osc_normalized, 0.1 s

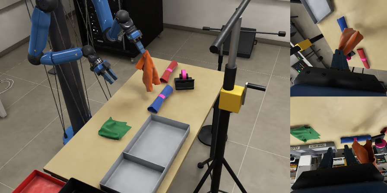R 385 -146 178, 69 -1 -72, -4 100 -5, 37. L 525 -16 334, 51 0 -86, -70 58 -42, 2. Base. Camera 1289 -1346 1165, -40 69 -60, 89 46 -6

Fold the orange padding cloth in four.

[0.000, 0.000, 0.000, 0.000, 0.000, 0.000, 0.21, 0.003, -0.006, 0.006, -0.051, -0.008, 0.083, 1.00, 0.000, 0.000, 0.000]
